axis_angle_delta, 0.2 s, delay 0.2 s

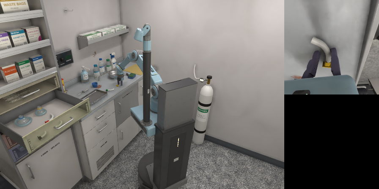R 676 94 893, 0 0 -100, -86 -50 0, 31. Base. Camera -1087 747 1840, 77 -40 -50, -46 -89 -1

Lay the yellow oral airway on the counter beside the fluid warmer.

position: -0.1 0.0 1.3; rotation: -0.89 0.41 0.19 0.5; gripper: 7.2
